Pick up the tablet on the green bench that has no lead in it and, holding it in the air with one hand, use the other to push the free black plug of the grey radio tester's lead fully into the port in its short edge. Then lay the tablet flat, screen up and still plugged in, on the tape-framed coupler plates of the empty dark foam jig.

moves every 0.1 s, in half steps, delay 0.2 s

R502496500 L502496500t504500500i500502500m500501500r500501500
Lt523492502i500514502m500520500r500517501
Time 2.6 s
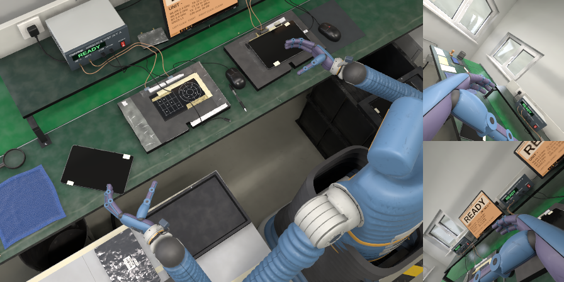C566 R593862501403496477477503597116t515473639i523611642m506611642r489611637e750934490 L455843366489507599599495511116t515527639i523389642m506389642r489389637e538944282

Lt523492500i502523503m500522500r500522502
R504498498 L504496498t523492499i505523502m500521500r500522501
Lt523485500i504523500m500513500r500515499
Lt523484500i500522498m500508500
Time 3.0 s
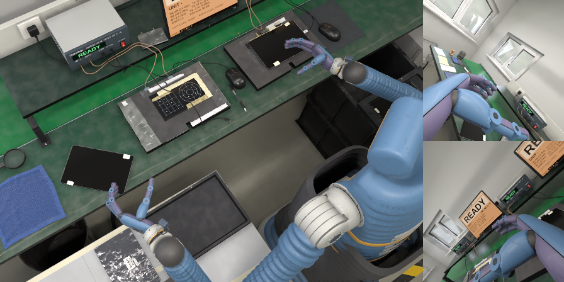C566 R593862501403496477477503597116t515473639i523611642m506611642r489611637e750934490 L454843366489507599599495511095t538519640i525408645m506409642r489408639e538944282

Lt522483498i497522496
Lt520483495i496521495
Lt519483493i496518494
Lt517481492i497516495
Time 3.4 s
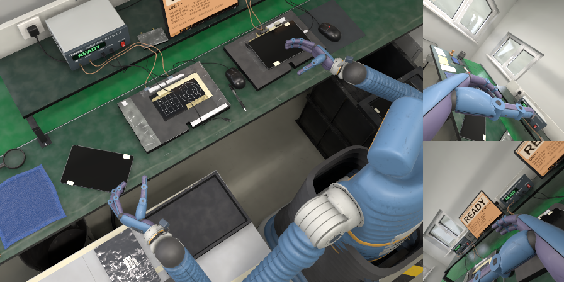C566 R593862500403496477477503597116t515473639i523611642m506611642r489611637e750934490 L455843366489507599599495511057t568500638i525438642m506420642r490419638e538944282

Lt514477491i497514495
Lt509472491
Lt502472494i499504498
Lt495472496
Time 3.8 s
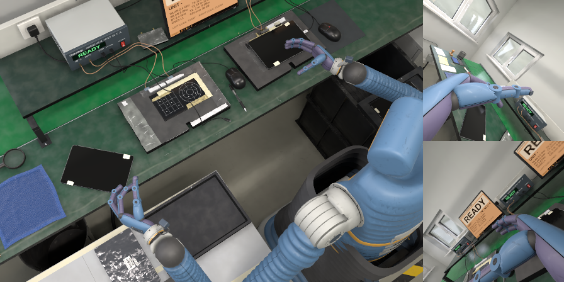C566 R593862500403496477477503597116t515473639i523611642m506611642r489611637e750934490 L455843366489507599599495511019t591474627i521460635m506420642r490419638e538944282

Lt493479498
L504494500
L506492498
L506492498
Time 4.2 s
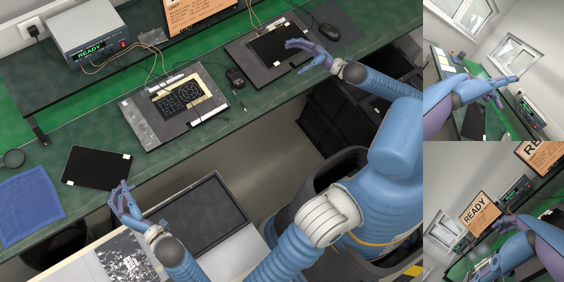C566 R593862500403496477477503597116t515473639i523611642m506611642r489611637e750934490 L455843366489507599599495511000t587441621i520462634m506420642r490419638e538944282

hold
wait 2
Ri499500500m500495500
Ri497500500m499473496r499485502
Ri494500500m499442476r499448489
